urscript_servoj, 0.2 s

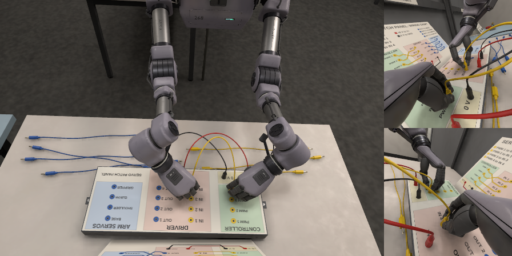R joints 58 -6 48 32 -84 -32, 696 -85 66, -18 21 -96, 70 71 3, 0, tips 14 40 124, 22 59 126, 5 47 123, -11 49 122, -29 50 109. L joints 52 -6 56 41 -80 -33, 693 53 63, -10 -38 -92, -70 68 -21, 3, tips 15 -37 123, 21 -56 125, 5 -56 125, -11 -51 122, -29 -52 110. Torso joints 354. Base. Camera 1059 -107 839, -61 3 -79, -1 100 4
servoj([1.0134, -0.1082, 0.8408, 0.5585, -1.4706, -0.5648]) # right
rq_move(255) # right
set_thumb([0.014, 0.040, 0.124]) # right
set_index([0.022, 0.059, 0.126]) # right
set_middle([0.005, 0.047, 0.123]) # right
set_ring([-0.011, 0.049, 0.122]) # right
set_little([-0.029, 0.050, 0.109]) # right
servoj([0.9046, -0.1071, 0.9778, 0.7157, -1.3888, -0.5718]) # left
rq_move(246) # left
set_thumb([0.015, -0.037, 0.123]) # left
set_index([0.021, -0.056, 0.125]) # left
set_middle([0.005, -0.056, 0.125]) # left
set_ring([-0.011, -0.051, 0.122]) # left
set_little([-0.029, -0.052, 0.110]) # left
set_torso([0.354])
set_base([0.000, 0.000, 0.0000])

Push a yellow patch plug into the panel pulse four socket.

servoj([0.9906, -0.1097, 0.8622, 0.5506, -1.4789, -0.5626]) # right
set_thumb([0.020, 0.067, 0.111]) # right
set_index([0.020, 0.037, 0.116]) # right
set_middle([0.005, 0.044, 0.121]) # right
servoj([0.8841, -0.1074, 0.9941, 0.7098, -1.3955, -0.5680]) # left
rq_move(255) # left
set_thumb([0.018, -0.061, 0.112]) # left
set_index([0.020, -0.039, 0.118]) # left
set_middle([0.005, -0.043, 0.119]) # left
set_ring([-0.012, -0.052, 0.122]) # left
set_torso([0.353])
